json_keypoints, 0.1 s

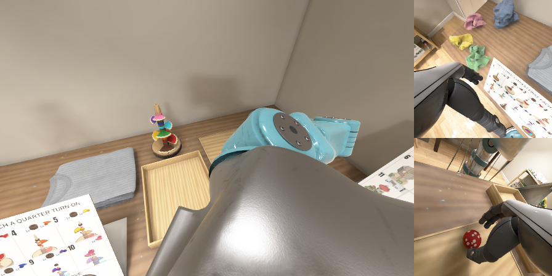R 65 -538 45, 0 0 -100, 26 96 0, 58, tips 15 10 124, 24 83 125, 6 84 125. L 586 131 405, -31 -40 -86, -79 -40 47, 96, tips 15 12 123, 21 -106 124, 4 -106 125. Base. Head -71 43. Camera 81 -78 630, 24 -69 -69, -94 -33 0
{"right": {"points": [64.7, -537.3, 164.8, 54.6, -575.3, 44.9, 75.1, -500.0, 44.7], "thumb": [15.1, 10.3, 124.0], "index": [23.7, 83.1, 125.1], "middle": [6.3, 83.5, 125.1]}, "left": {"points": [622.7, 178.9, 509.0, 539.9, 108.0, 432.3, 631.5, 154.4, 378.3], "thumb": [15.2, 12.0, 123.1], "index": [21.2, -105.7, 124.2], "middle": [4.1, -106.2, 125.3]}, "base": [0.0, 0.0, 0.000], "head": [-1.234, 0.756]}

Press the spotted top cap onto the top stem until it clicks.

{"right": {"points": [65.2, -536.4, 146.1, 57.2, -566.5, 26.2, 73.1, -507.1, 26.0], "thumb": [15.1, 20.9, 124.0], "index": [23.7, 73.4, 125.1], "middle": [6.3, 74.0, 125.1]}, "left": {"points": [623.1, 178.7, 508.9, 540.2, 107.9, 432.2, 631.8, 154.2, 378.1]}, "head": [-1.232, 0.756]}
